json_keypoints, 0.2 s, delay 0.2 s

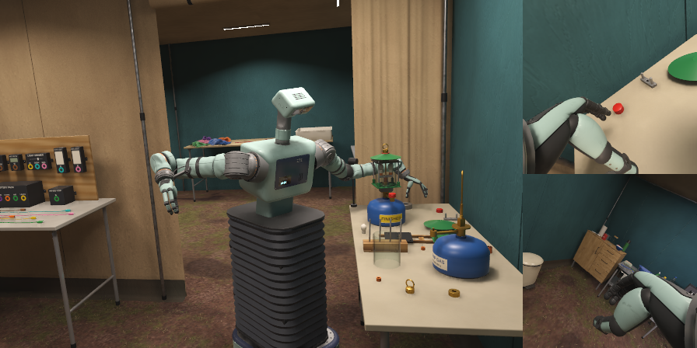R 187 -578 303, 35 5 -93, 75 -61 25, 29, tips 12 18 104, 17 60 105, 4 60 105. L 224 769 82, 18 -19 -97, -76 -65 -1, 80, tips 13 7 104, 18 -85 105, 3 -86 105. Base. Camera 1362 -1121 638, -78 60 -18, 62 78 -7
{"right": {"points": [144.9, -583.7, 415.5, 168.8, -562.5, 297.2, 206.1, -592.5, 309.7], "thumb": [12.3, 18.4, 104.1], "index": [17.4, 60.4, 105.2], "middle": [3.5, 60.5, 104.8]}, "left": {"points": [203.2, 792.1, 197.7, 186.3, 736.9, 81.2, 262.6, 801.7, 82.5], "thumb": [12.7, 6.9, 104.2], "index": [17.8, -85.4, 105.5], "middle": [3.5, -86.0, 105.3]}, "base": [0.0, 0.0, 0.000]}

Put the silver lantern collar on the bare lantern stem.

{"right": {"points": [145.1, -583.8, 415.5, 168.7, -562.4, 297.2, 206.3, -592.6, 309.7], "thumb": [12.4, 18.2, 104.1], "index": [17.3, 60.6, 105.2], "middle": [3.6, 60.0, 104.9]}, "left": {"points": [206.1, 754.5, 204.8, 157.4, 744.6, 84.7, 242.7, 796.6, 87.4], "thumb": [12.8, 6.9, 104.6], "index": [17.8, -85.6, 105.6]}, "base": [0.0, 0.2, 0.000]}
